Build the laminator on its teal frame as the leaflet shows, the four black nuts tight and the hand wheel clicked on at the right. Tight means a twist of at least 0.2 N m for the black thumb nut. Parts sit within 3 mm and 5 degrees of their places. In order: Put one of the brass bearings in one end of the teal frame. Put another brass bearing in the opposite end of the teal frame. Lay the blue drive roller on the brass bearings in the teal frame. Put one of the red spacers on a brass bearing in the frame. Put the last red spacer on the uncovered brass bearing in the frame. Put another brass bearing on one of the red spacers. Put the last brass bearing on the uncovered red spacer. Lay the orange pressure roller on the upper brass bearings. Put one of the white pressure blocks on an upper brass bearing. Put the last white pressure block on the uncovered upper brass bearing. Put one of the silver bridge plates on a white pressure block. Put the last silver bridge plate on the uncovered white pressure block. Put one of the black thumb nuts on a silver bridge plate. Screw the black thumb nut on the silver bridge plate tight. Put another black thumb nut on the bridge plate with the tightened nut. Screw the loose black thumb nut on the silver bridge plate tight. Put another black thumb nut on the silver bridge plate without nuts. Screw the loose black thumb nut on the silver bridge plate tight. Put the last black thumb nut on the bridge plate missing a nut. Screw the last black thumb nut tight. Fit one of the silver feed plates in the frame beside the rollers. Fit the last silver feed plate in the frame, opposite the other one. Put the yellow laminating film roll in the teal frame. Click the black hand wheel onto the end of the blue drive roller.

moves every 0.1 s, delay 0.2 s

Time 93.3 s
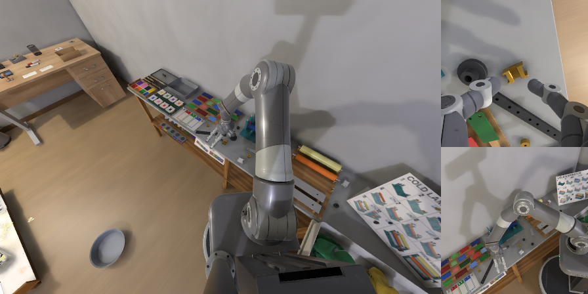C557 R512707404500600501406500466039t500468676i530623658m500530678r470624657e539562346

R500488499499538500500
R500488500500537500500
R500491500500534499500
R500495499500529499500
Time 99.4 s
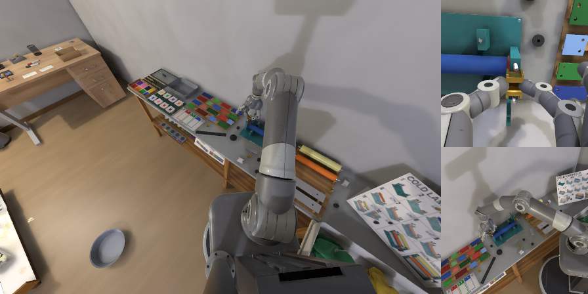C557 R559694440496600501423496563013t500480675i530595676m500516677r470594676e555576353

R500507500
R500509499
R500512499
R500511500
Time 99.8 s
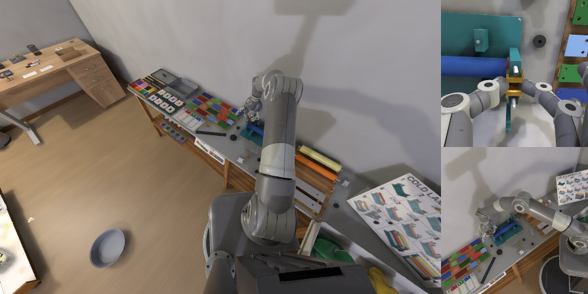C557 R559698440496600501423496563013t500480675i530595676m500516677r470594676e555578354

R500509500
R500506500
R500504500
R500502500
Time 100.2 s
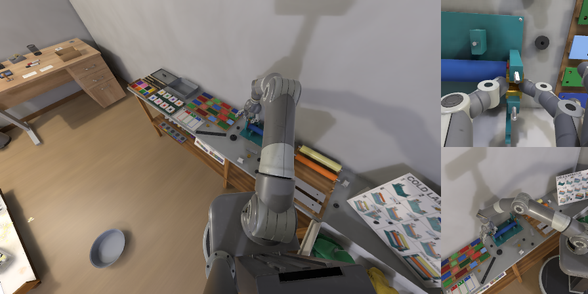C557 R559702440496600501423496564013t500480675i530595676m500516677r470594676e555581355

hold
hold
Rt500511496m500483493
R500500500t500504499m500494498
Rt500499500m500501500
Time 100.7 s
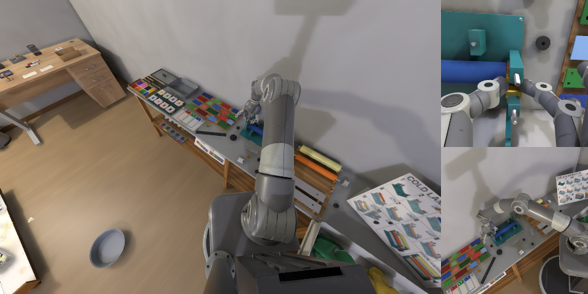C557 R559703440496600501423496564013t500480675i530595676m500517677r470594676e555581355

Rt500498500m500502500
Rt500497500m500503500
Rt500496500m500503500
Rt500492500i500515492m500508500r500515492
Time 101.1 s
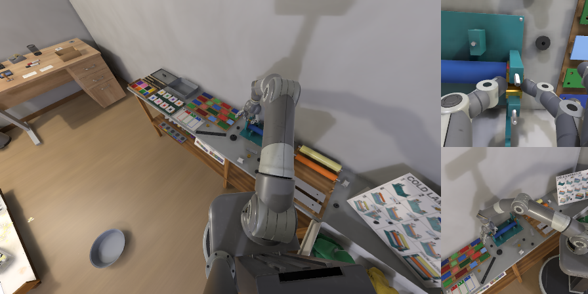C557 R559703440496600501423496563019t500477675i530595676m500520677r470594676e555581355

Rt500494500i500517491r500517491
Ri500516490r500517490
Ri500516489r500516489
R500495500i500513490m500501501r500513490
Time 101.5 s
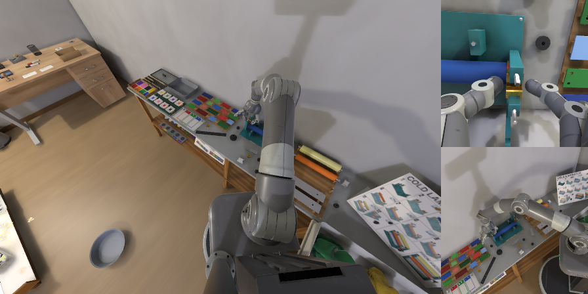C557 R559703440496600501423496563033t500471675i530611668m500527677r470610668e555581355

R500489500i500509493r500509493
R500482499i500503497
R500477499i500504496r500503497
R500476500i500503497
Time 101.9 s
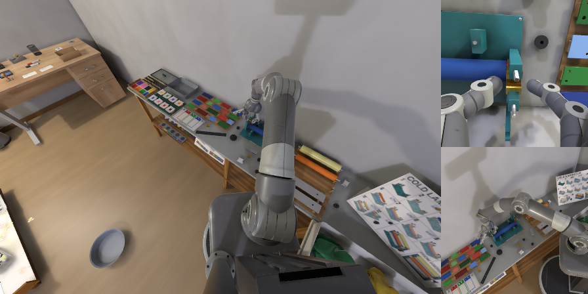C557 R558698440496600501423496563034t500470675i530622659m500528678r470623659e555578354

R500481500i500504496
R500489500
hold
R500500500
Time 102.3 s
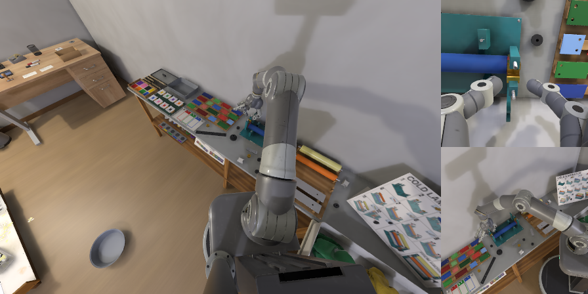C557 R559690440496600502423496563034t500470675i530622659m500528678r470625657e555574352

hold
Rt500499501i500503498
Rt500490504i500498502m500509503r500495504
Rt500470507i500487510m500528505r500485512
Rt500452503i500475516m500549502r500474517
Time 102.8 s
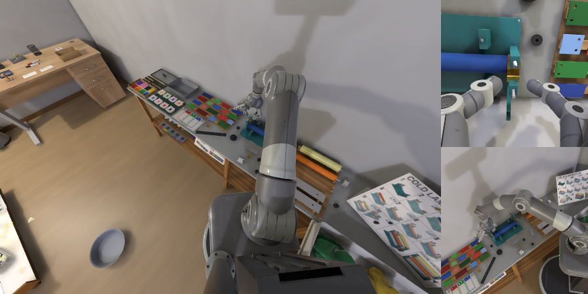C557 R559690440496600501423496563039t500468677i530623659m500530679r470624658e555574352

Rt500449497i500477514m500549497r500472516
Rt500465494i500481509m500530495r500480510
Ri500489505m500517496
Rt500490497
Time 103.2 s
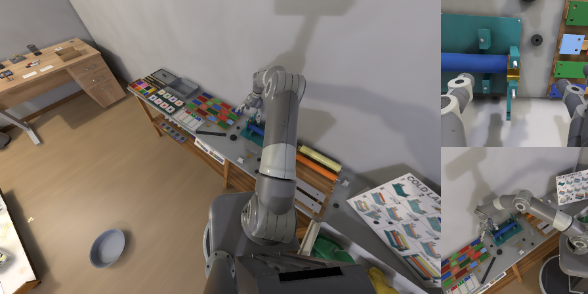C557 R559690440496600501423496563143t500416679i530596676m500583680r470594676e555574352

Rt500494498m500504499
R501499500t500501499i500495501m500496500r500495501
R503492497500501500500t500512500i500488500m500488500r500487501
R507485493500504500500r500488500
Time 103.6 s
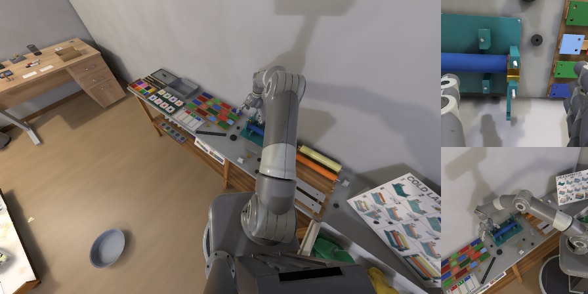C557 R559690440496600501423496563152t500409677i530589678m500589679r470589678e555574352

R517487484501508500500t500509499i500490499m500490499r500490499
R527493475501512499500t500507499i500490499m500490499r500490499
R534498468501516499500t500506499i500489499m500489499r500489499
R537499464501518499500t500506500i500488500m500489500r500488500
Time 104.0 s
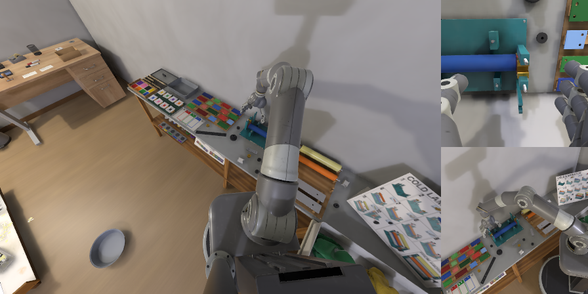C557 R566685433497600503431496572129t500422676i530574678m500574678r470573678e557565347

R539500462501518499500t500507499i500487500m500488500r500487500
R538500463501518499500t500508499i500487500m500487500r500487500
R538501463501518499500t500509499i500488500m500488500r500487500
R538501463501518499500t500509500i500488500m500488500r500487500
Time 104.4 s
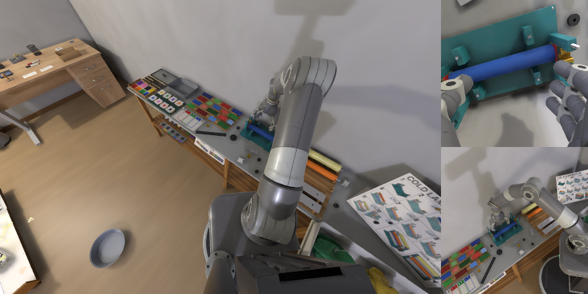C557 R582685417500600506453495588106t500430676i530558678m500559678r470558678e562555338

R539501463501518499500t500510500i500488500m500488500r500488500
R539500463502518499500t500511500i500488500m500488500r500488500
R539500463502518499500t500512500i500489500m500489500r500495500
R538501463502518500500t500511500i500495500m500495500r500495500
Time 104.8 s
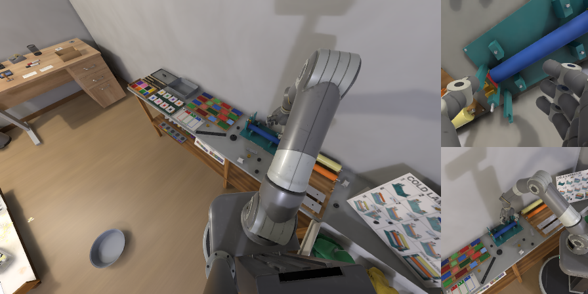C557 R600686400503600509480492598080t500440676i530543678m500544678r470543678e566548329

R538501463502518500500t500512500i500496500m500496500r500496500
R539500463502517500500t500512500
R539500463502517500500t500502500i500499500m500499500r500499500
R538501463502518500500t500506499i500496499m500495499r500495499
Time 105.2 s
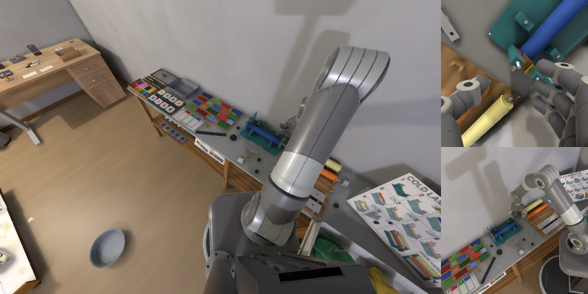C557 R617686383506599511507489599061t500454676i530537678m500538678r470538678e572544322

R538501463503518500500t500503500i500499500m500499500r500499500
R539501463503518500500t500505500
R539501463503518500500t500502500m500500501r500500501
R538501464503518500500t500509498i500496499m500495499r500496499
